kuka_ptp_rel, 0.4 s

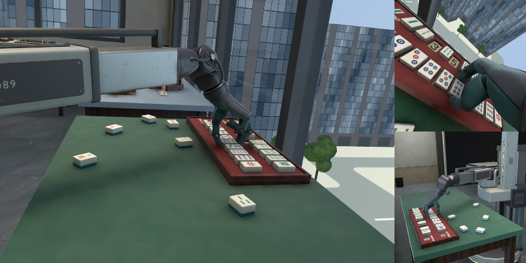R joints -45 93 171 -21 -63 37, 615 495 36, -1 -1 -100, 98 21 -1, 42, tips 15 15 122, 24 72 123, 6 72 123, -8 29 65, -17 31 56. Torso joints 499. Base. Camera 491 -364 306, 4 96 -28, 100 -1 9

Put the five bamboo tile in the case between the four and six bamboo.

PTP_REL {A1 -1.14, A2 2.64, A3 -11.3, A4 0.87, A5 -2.11, A6 -2.03}
GRIP(59.3)
SET_thumb({thumb_x 0.1, thumb_y -3.5, thumb_z 0.0})
SET_index({index_x 0.0, index_y 10.3, index_z 0.0})
SET_middle({middle_x 0.0, middle_y 10.6, middle_z 0.1})
SET_ring({ring_x 0.4, ring_y 1.0, ring_z 7.4})
SET_little({little_x 0.2, little_y -0.1, little_z 8.6})
